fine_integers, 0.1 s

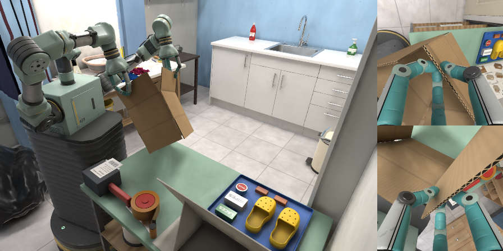R 375 -29 1144, 27 4 -96, 15 -99 0, 0, tips 0 -10 147, 6 5 146, -5 4 146. L 480 222 1153, 27 -12 -95, 95 20 25, 3, tips 0 8 147, 11 -7 142, -1 -7 144. Base. Camera 956 -844 1544, -30 81 -50, 94 35 1
37482,-2850,114421,-30847,-2264,-4338,0,0,-998,14658,561,450,14616,-510,399,14551,48026,22202,115254,18188,21901,1188,270,0,847,14671,1091,-702,14231,-60,-658,14429,0,0,0

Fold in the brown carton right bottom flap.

42487,-4355,113804,-30840,-1864,-4882,147,0,374,13913,-1008,-549,13524,954,-556,13496,53756,20565,114086,18697,21721,1085,0,0,-455,13941,382,-284,13835,836,436,13631,3,-9,2
